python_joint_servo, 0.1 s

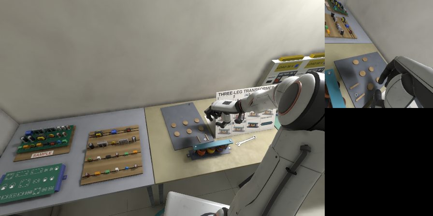R joints 15 25 110 39 53 -122, 604 -9 166, -1 2 -100, 58 81 1, 8, tips 24 46 154, 25 88 157, 9 62 106, -14 57 94, -30 56 84. Torso joints 593. Base. Camera 20 174 859, 67 15 -73, 22 -98 0
arm.servo_j([0.269, 0.433, 1.918, 0.688, 0.928, -2.136])
arm.gripper.move(0.008)
arm.move_thumb(0.024, 0.046, 0.154)
arm.move_index(0.025, 0.088, 0.157)
arm.move_middle(0.009, 0.062, 0.106)
arm.move_ring(-0.014, 0.057, 0.094)
arm.move_little(-0.030, 0.056, 0.084)
torso.move(0.593)
base.move(0.000, 0.000, 0.000)

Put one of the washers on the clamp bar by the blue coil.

arm.servo_j([0.307, 0.511, 1.853, 0.590, 1.068, -2.292])
arm.move_index(0.025, 0.087, 0.157)
